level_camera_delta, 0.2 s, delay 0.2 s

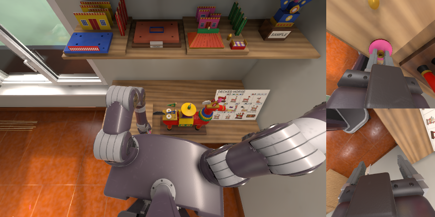R 464 752 137, 1 100 1, 51 -2 86, 94. L -141 1011 299, 0 100 1, 86 -1 50, 21. Base. Camera 1073, 0 89 46, 100 0 0

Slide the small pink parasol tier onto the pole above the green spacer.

R500500500 L500494500500500500496 B500500500
